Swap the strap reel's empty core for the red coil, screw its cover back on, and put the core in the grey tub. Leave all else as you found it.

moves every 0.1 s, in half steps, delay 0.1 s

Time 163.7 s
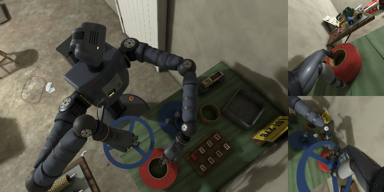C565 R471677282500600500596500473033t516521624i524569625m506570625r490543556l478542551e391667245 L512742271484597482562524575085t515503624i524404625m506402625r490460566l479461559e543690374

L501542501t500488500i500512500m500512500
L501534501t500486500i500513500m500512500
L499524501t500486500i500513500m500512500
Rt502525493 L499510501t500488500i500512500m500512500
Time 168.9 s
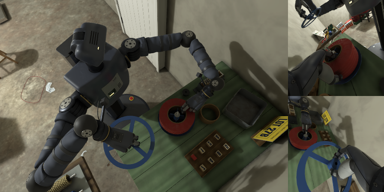C565 R471678282500600500596500473033t516521624i524569625m506570625r490543556l478542551e391668245 L547741337477596485580528553047t514484624i523422625m506422626r490458556l478459551e550694426

hold
hold
L500504503500500500500t504466490i500518496m499517494
L500502503t501488498i500506499m500506498
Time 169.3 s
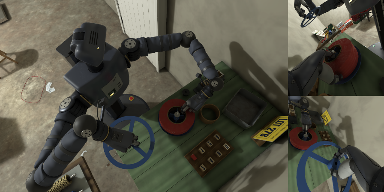C565 R471678282500600500596500473033t516521624i524569625m506570625r490543556l478542551e391668245 L547742337478597486581526553047t515484624i523422625m506422626r490458556l478459551e550694426

Lt500501500i500499500m500499500
Lt500502500i499498500m500498500
Lt500503500i500497500m500497500
Lt500504500i500497500m500497500
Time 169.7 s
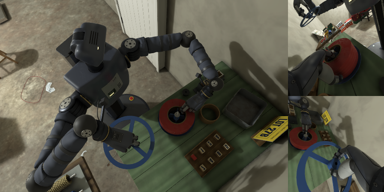C565 R471678282500600500596500473033t516521624i524569625m506570625r490543556l478542551e391668245 L547742337478596485581527553053t515487624i523419626m506419626r490458556l478459551e550694426

Lt500507500i501494500m500495500r500500503l500500503
R503498503 L500494500t500504500i501496500m500498500r500501504l500501503
R518508514500498500500 L500474500t500501500i501500500m500500499r500502507l501502506
R537520526500496500500 L500448500r500501504l500501503
